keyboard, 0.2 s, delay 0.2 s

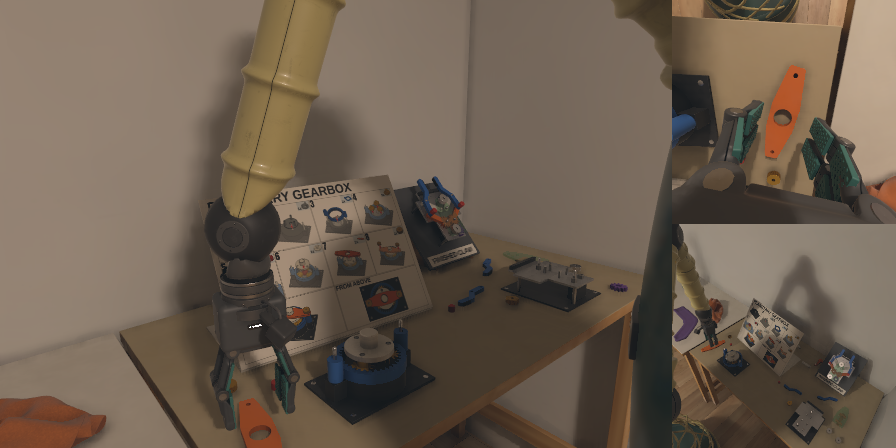R -114 372 529, -1 100 1, -92 -1 -39, 63. Base. Camera 431, -1 26 97, 100 3 0

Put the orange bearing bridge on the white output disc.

> d1 f16 x9
